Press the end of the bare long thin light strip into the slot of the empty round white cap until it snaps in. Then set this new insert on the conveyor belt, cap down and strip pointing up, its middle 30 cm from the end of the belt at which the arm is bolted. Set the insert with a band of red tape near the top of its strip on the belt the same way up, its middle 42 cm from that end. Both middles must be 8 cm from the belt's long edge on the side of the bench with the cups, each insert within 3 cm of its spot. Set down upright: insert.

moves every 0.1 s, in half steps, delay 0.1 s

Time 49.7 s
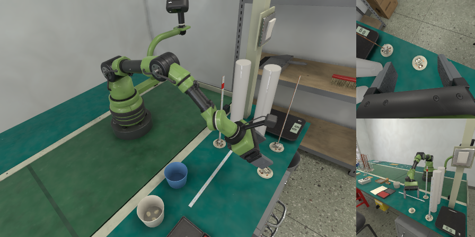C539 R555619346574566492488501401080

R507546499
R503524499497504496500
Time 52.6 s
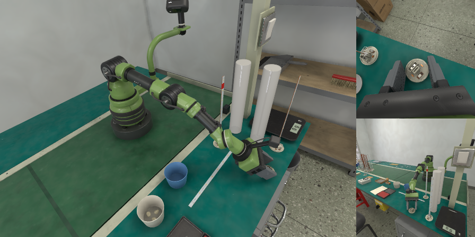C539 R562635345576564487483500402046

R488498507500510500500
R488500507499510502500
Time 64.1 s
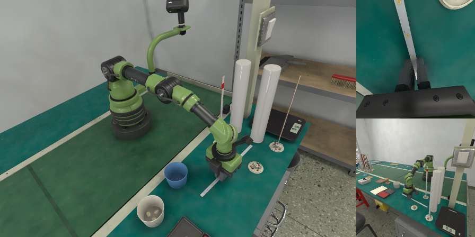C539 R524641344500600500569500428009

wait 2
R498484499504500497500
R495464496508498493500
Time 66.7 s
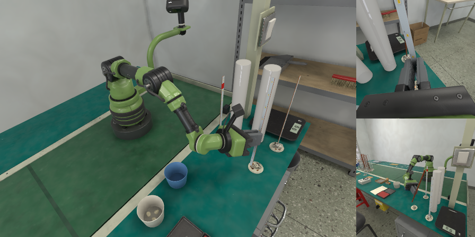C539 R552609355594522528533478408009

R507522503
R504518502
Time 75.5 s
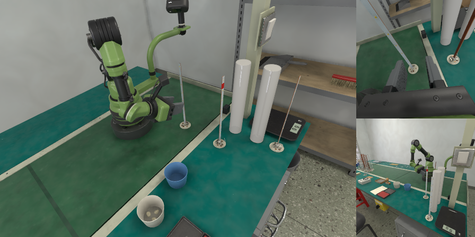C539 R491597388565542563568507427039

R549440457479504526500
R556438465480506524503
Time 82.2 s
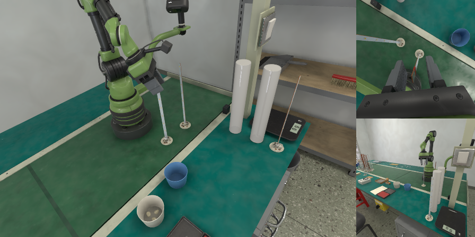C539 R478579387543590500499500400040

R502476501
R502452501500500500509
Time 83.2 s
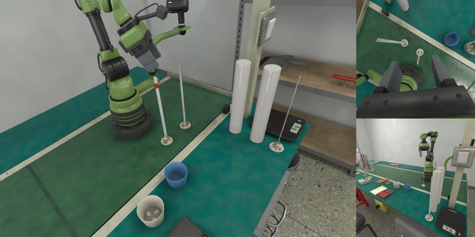C539 R478558387543590500499500400060

hold
hold
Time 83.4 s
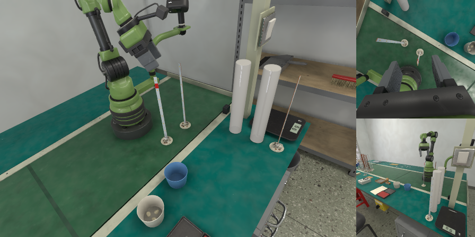C539 R478558387543590500499500400060

hold
hold
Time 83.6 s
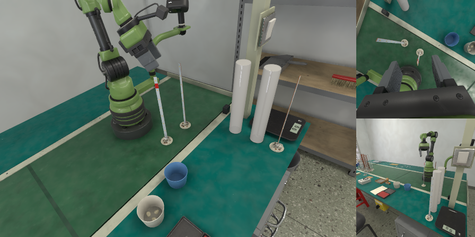C539 R478558387543590500499500400060

hold
hold
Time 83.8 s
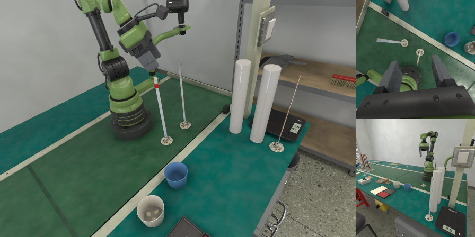C539 R478558387543590500499500400060

hold
hold
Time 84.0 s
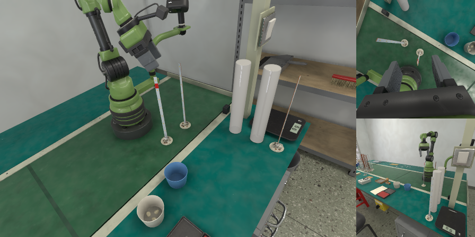C539 R478558387543590500499500400060

done
